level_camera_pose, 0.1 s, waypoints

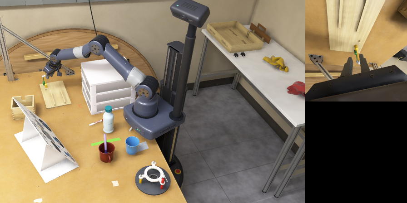R -578 1282 1769, -37 89 25, -56 0 -83, 23. Base. Camera 1407, 6 63 77, 100 -9 0
R355820692463589525444500417023 B500500500

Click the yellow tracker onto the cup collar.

R355821692 B500499500
